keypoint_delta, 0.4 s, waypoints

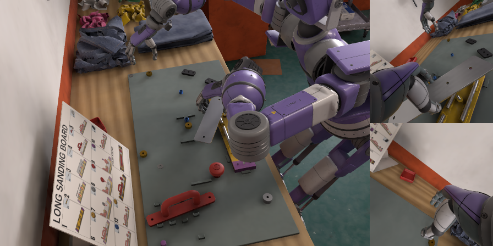R -211 754 1144, 0 100 0, -98 0 -20, 66, tips 15 6 124, 21 87 125, 4 88 125, -13 88 122. L 49 810 903, -1 100 5, 94 2 -34, 52, tips 15 -10 124, 21 -77 125, 4 -78 125, -13 -78 121. Base. Camera 915, -5 70 72, 100 7 0

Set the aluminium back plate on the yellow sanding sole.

R500500500496500499505500501t500501500i501500501r500500500 L547509499483500523505500455t500475496i500515497m500507498r500504499 B500500500
